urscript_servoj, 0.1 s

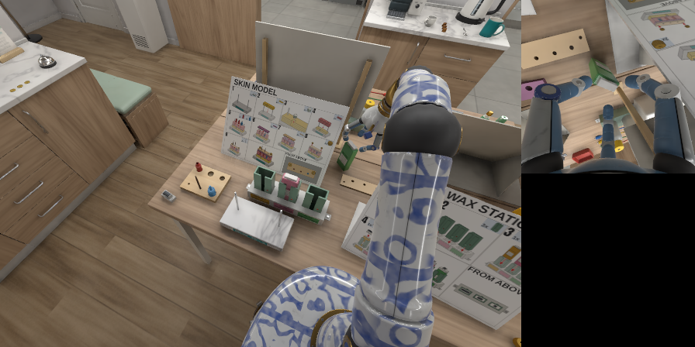R joints -18 46 -25 70 34 67 -60, 642 105 159, 6 24 -97, 67 71 22, 56, tips 0 -35 146, 32 18 146, -31 18 146. Torso joints 578. Base. Camera 6 181 732, 53 24 -81, 41 -91 0
servoj([-0.3190, 0.7972, -0.4303, 1.2169, 0.5972, 1.1779, -1.0513])
rq_move(155)
set_thumb([0.000, -0.035, 0.146])
set_index([0.032, 0.018, 0.146])
set_middle([-0.031, 0.018, 0.146])
set_torso([0.578])
set_base([0.000, 0.000, 0.0000])

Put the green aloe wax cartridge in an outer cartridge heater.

servoj([-0.3162, 0.8095, -0.4203, 1.2411, 0.6034, 1.1430, -1.0658])
rq_move(169)
set_thumb([0.000, -0.030, 0.146])
set_index([0.028, 0.016, 0.146])
set_middle([-0.027, 0.016, 0.146])
